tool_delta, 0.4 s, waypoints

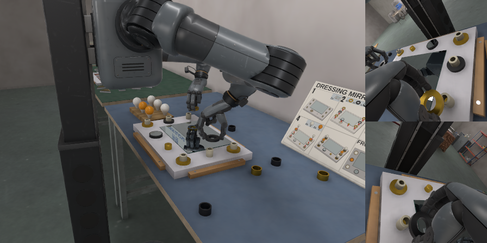R 106 406 914, -1 100 -1, -98 -1 21, 45, tips 16 10 124, 26 71 125, 6 71 124, -14 43 56. L 55 412 1261, 0 100 0, 34 0 94, 44, tips 17 -11 124, 26 -72 125, 6 -71 125, -13 -42 57. Base. Camera 507, 0 36 93, 100 -1 0

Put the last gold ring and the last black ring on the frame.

R514502509499498500485t502516499i499493499m500495499r500500500 L512497506500500500485t501485498i499507499m500507498r500501500 B500500500
